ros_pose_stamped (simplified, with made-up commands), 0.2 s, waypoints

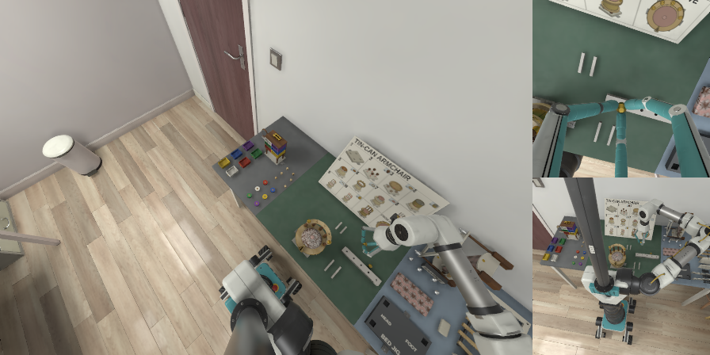R 487 -158 936, 0 0 -100, -23 -97 0, 10, tips 0 -11 198, 10 6 199, -9 5 199. Base. Camera 110 38 1777, 30 33 -89, 74 -68 -1
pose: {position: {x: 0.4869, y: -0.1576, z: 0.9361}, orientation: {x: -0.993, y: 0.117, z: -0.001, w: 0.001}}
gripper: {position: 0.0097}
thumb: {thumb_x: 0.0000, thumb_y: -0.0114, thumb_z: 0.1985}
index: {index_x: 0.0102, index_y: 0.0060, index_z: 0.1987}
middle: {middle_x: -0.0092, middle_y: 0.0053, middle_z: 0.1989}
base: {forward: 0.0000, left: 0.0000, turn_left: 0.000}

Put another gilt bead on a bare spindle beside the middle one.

pose: {position: {x: 0.4569, y: -0.1146, z: 0.9696}, orientation: {x: -0.983, y: 0.186, z: -0.001, w: 0.002}}
gripper: {position: 0.0000}
thumb: {thumb_x: 0.0000, thumb_y: 0.0020, thumb_z: 0.1938}
index: {index_x: -0.0078, index_y: -0.0045, index_z: 0.1911}
middle: {middle_x: 0.0086, middle_y: -0.0051, middle_z: 0.1912}
base: {forward: 0.0001, left: 0.0000, turn_left: 0.000}
